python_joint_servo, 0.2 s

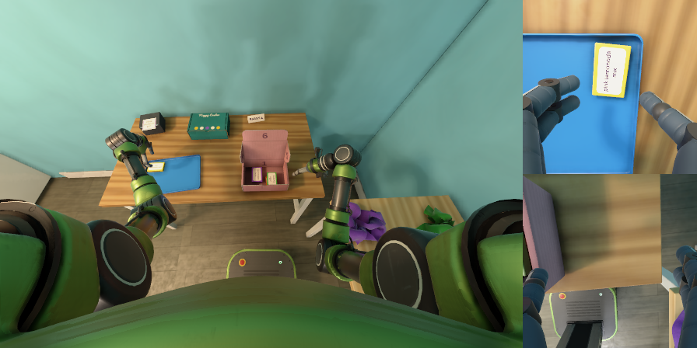R joints 13 3 112 44 -107 87, 507 -232 120, 24 1 -97, 3 -100 0, 126, tips 0 -75 145, 12 74 147, -12 74 146. L joints 35 29 72 16 -63 144, 608 577 99, -1 14 -99, 100 7 0, 62, tips 0 40 145, 12 -39 146, -12 -39 146. Torso joints 640. Base. Head 0 61. Camera 100 1 848, 49 0 -87, 0 -100 0
right.servo_j([0.223, 0.047, 1.954, 0.776, -1.868, 1.519])
right.gripper.move(0.126)
right.move_thumb(0.000, -0.075, 0.145)
right.move_index(0.012, 0.074, 0.147)
right.move_middle(-0.012, 0.074, 0.146)
left.servo_j([0.609, 0.505, 1.263, 0.271, -1.105, 2.509])
left.gripper.move(0.062)
left.move_thumb(0.000, 0.040, 0.145)
left.move_index(0.012, -0.039, 0.146)
left.move_middle(-0.012, -0.039, 0.146)
torso.move(0.640)
base.move(0.000, 0.000, 0.000)
head.move(0.000, 1.060)

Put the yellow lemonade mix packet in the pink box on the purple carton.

right.move_thumb(0.000, -0.076, 0.146)
left.servo_j([0.608, 0.506, 1.261, 0.270, -1.103, 2.509])
left.move_middle(-0.012, -0.038, 0.147)
head.move(-0.003, 1.060)
